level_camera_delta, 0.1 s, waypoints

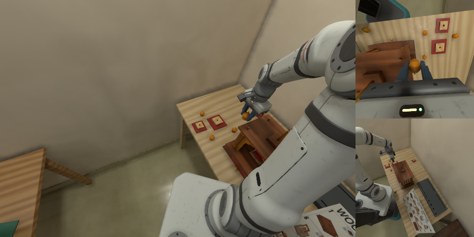R 321 517 397, 0 100 0, -38 0 92, 30. Base. Camera 819, 0 81 59, 100 0 0

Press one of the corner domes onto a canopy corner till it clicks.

R509493462500502499471 B501500500
